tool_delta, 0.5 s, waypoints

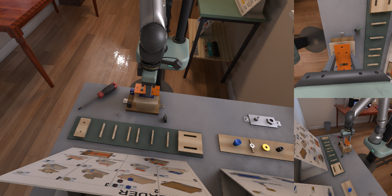R 24 487 407, 0 100 0, -13 0 -99, 47. Camera 1359, 2 80 59, 100 -3 0

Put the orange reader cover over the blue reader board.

R500501504500500500490
